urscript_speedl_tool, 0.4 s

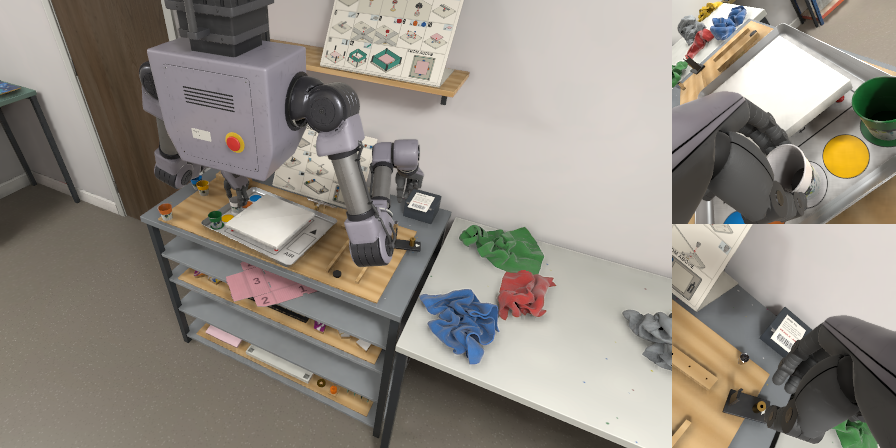R 231 767 1145, -4 100 -8, 39 9 92, 21, tips 15 29 124, 22 65 125, 5 65 125, -11 40 66, -27 38 59. L -376 958 1371, -5 100 -1, -80 -4 60, 39, tips 14 -19 124, 23 -73 126, 5 -73 125, -12 -42 56, -28 -39 51. Base. Camera 1019, 1 61 79, 100 -2 0

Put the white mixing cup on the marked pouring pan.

speedl(in_tool([0.000, 0.000, 0.000, 0.00, 0.00, 0.00]), a=5) # right
rq_move(199) # right
set_thumb([0.000, 0.000, 0.000]) # right
set_index([0.000, 0.000, 0.000]) # right
set_middle([0.000, 0.000, 0.000]) # right
set_ring([0.000, 0.000, 0.000]) # right
set_little([0.000, 0.000, 0.000]) # right
speedl(in_tool([0.000, 0.000, 0.007, 0.00, 0.00, 0.00]), a=5) # left
rq_move(192) # left
set_thumb([0.000, 0.000, 0.000]) # left
set_index([0.000, 0.000, 0.000]) # left
set_middle([0.000, 0.000, 0.000]) # left
set_ring([0.000, 0.000, 0.000]) # left
set_little([0.000, 0.000, 0.000]) # left
set_base([0.000, 0.000, 0.000])
